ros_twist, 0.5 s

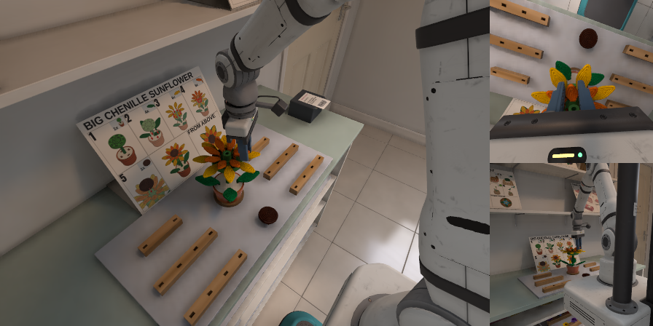R 509 -150 206, -8 -4 -100, -41 91 -1, 21. Base. Camera 218 222 644, 43 -55 -71, -78 -63 2

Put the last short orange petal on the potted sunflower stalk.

twist: {linear: {x: 0.001, y: 0.000, z: -0.016}, angular: {x: 0.00, y: 0.00, z: 0.00}}
gripper: {position: 0.000}
cmd_vel: {linear: {x: 0.000, y: 0.000}, angular: {z: 0.000}}
